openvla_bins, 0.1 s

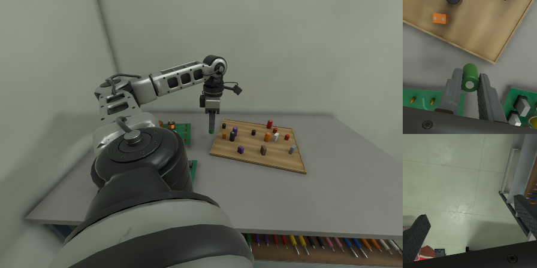R 358 126 -131, 0 83 55, -31 -52 79, 110. L 40 -35 599, 0 83 55, -8 55 -83, 21. Base. Head 72 33. Camera 407, 0 -84 -55

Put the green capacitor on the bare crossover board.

128 128 128 128 128 128 255 108 123 136 128 128 127 0 128 128 128 128 128
